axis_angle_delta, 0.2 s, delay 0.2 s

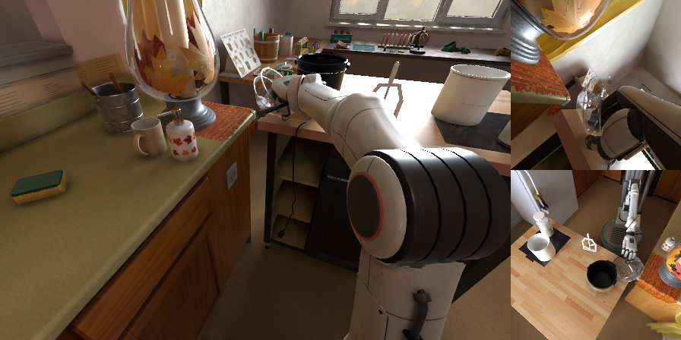R 832 52 957, 52 -12 -84, 84 22 49, 16, tips 22 45 176, 34 85 178, 9 82 177, -14 58 94, -31 55 85. Base. Head 0 38. Camera 28 156 1314, 79 0 -62, 0 -100 0

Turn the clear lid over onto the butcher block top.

position: 0.0 0.0 0.0; gripper: 0.5; thumb: 0.0 0.6 0.0; index: 0.0 -0.8 0.0; middle: 0.0 -0.6 0.0; ring: 0.0 0.0 0.0; little: 0.0 0.0 0.0
base: 0.0 0.0 0.0
